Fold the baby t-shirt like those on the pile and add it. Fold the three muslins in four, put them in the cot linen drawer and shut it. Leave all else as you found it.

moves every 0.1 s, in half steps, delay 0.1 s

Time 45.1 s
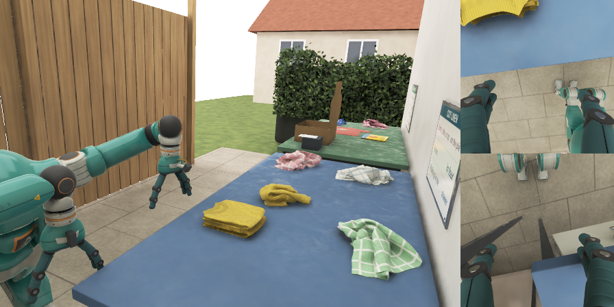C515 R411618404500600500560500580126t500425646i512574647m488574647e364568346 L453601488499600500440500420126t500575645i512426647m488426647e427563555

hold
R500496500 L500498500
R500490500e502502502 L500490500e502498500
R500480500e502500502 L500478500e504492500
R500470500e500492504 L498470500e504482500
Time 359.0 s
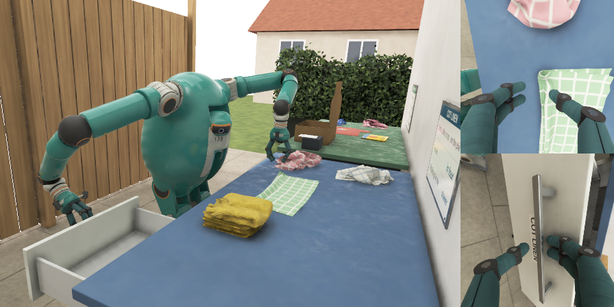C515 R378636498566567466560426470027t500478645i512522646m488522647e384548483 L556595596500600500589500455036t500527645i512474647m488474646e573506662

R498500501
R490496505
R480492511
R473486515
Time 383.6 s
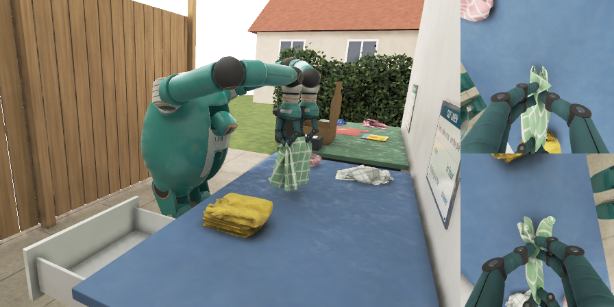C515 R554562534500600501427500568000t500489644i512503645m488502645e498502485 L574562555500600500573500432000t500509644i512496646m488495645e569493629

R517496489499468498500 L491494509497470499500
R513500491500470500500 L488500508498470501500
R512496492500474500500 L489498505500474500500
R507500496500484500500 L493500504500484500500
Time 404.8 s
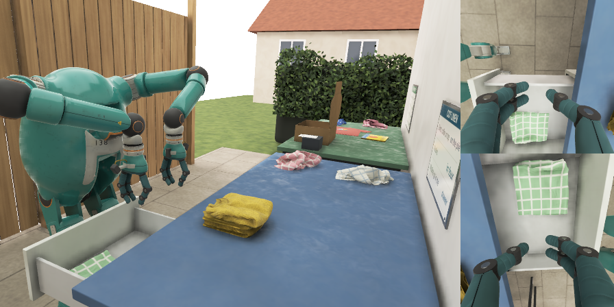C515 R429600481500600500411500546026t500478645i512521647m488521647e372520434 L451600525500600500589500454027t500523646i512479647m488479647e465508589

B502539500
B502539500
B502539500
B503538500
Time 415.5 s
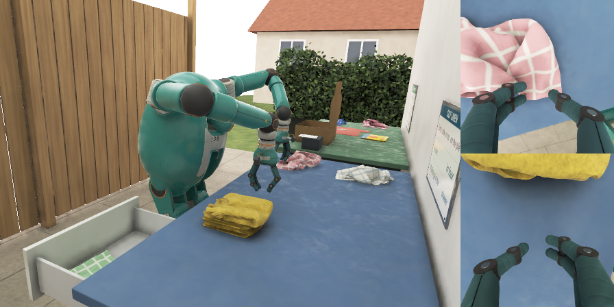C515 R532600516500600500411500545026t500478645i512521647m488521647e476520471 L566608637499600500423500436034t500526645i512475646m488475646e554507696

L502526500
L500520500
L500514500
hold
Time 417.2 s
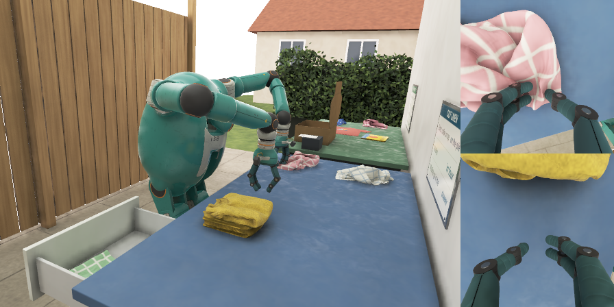C515 R532600516500600500411500545026t500478645i512521647m488521647e476520471 L566612636499600500423499436017t500519646i512486647m488484646e556509695

Lt500495500i500505500m500504501
Lt500495500i500505500
Lt500496500i500505500m500504501
Lt500495500i500505500m500504500
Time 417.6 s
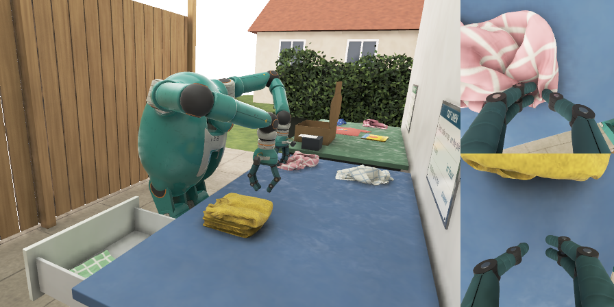C515 R532600516500600500411500545026t500478645i512521647m488521647e476520471 L566612636500600500423500436008t500515646i512491647m488488646e556509695

Lt500495500i500505500m500504500
Lt500494500i500505500m500499500
Lt500494500i500506500
Lt500494499
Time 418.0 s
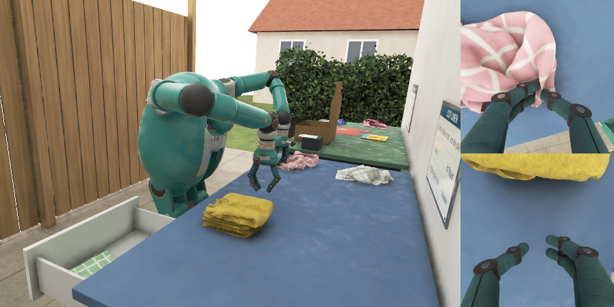C515 R532600515500600500411500545026t500478645i512521647m488521647e476520471 L566612636499600500423499436002t500512646i512497647m488489646e556509695

Lt500493499
Lt500493499
Lt500493499
Lt500496499i500503499m500501500
Lt500488494i500510495m500508497
Lt500479489i500517491m500515494
Lt500473484i500521488m500519491
Lt500474485m500517492
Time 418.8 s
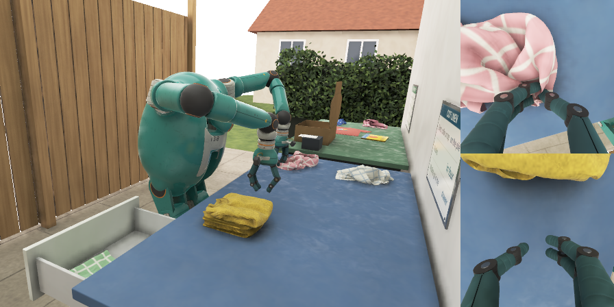C515 R532600516500600500411500545026t500478645i512521647m488521647e476520471 L566612636499600499423499436000t500509646i512498647m488491645e556509695

hold
L502508504
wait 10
L502506504
hold
hold
L502496500
L500484496e498488500
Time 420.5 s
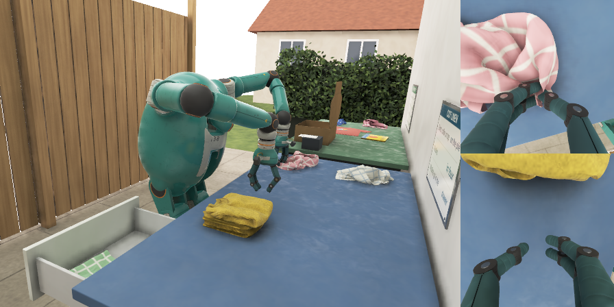C515 R532600516500600500411500545026t500478645i512521647m488521647e476520471 L566612636500600500423499436000t500508646i512498647m488495644e556509695

L501470488e498482496
L501458484
L499458482
L502458478500498500500
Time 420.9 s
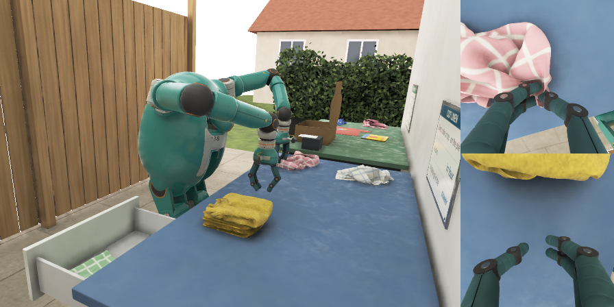C515 R532600516500600500411500545026t500478645i512521647m488521647e476520471 L567606634500600500423500436000t500508646i512498647m488495644e555506695

L502462474500496500500
L502464472500494500500
L502466470500490500500
L502466466500490500500
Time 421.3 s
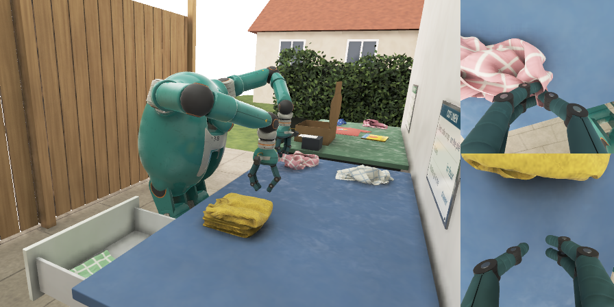C515 R532600516500600500411500545026t500478645i512521647m488521647e476520471 L567597629500600500425500434000t500508646i512498647m488495644e555503693

L505468462500492500500
L505472462500492500500
L504478470500492500500
L502486478500494500500
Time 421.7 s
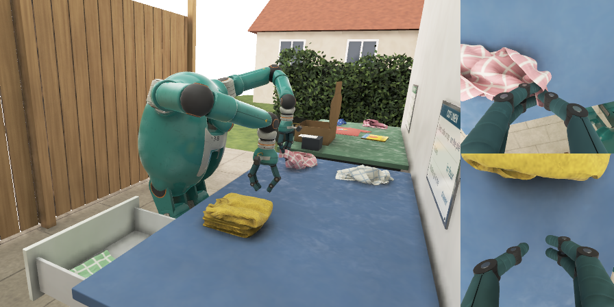C515 R532600516500600500411500545026t500478645i512521647m488521647e476520471 L568590621500600500430500429000t500508646i512498647m488495644e558501688

L501492488
L500498496
hold
hold
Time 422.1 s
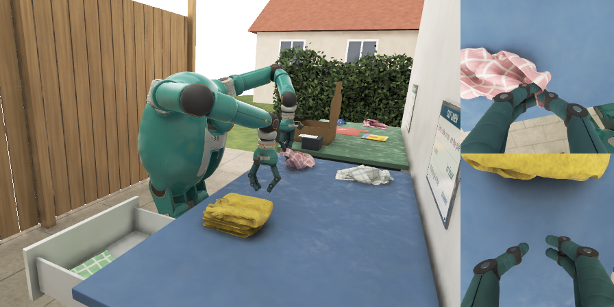C515 R532600516500600500411500545026t500478645i512521647m488521647e476520471 L568588618500600500432500427000t500508646i512498647m488495644e559500686

hold
hold
L503488490498496500500e501490490
L504472476498492498500
L505456462498490496500
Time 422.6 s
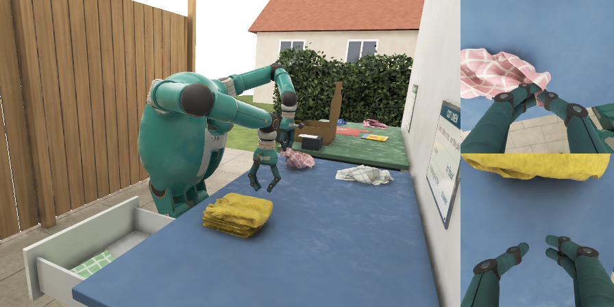C515 R532600516500600500411500545026t500478645i512521647m488521647e476520471 L569585615501600499434500425000t500508646i512498647m488495644e560498684

L505444454496486496500
L508438450496484496500
L508438450496486496500
L507438452496486496500
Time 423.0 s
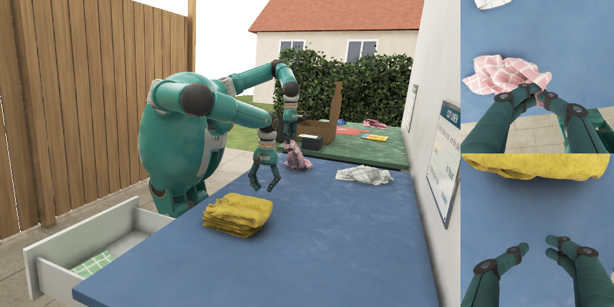C515 R532600516500600500411500545026t500478645i512521647m488521647e476520471 L570572605504600497442500419000t500508646i512498647m488495644e561493678

L507438452496486496500e500468468
L509438453496484494500
L509438455496484494500
L509436457494486496500
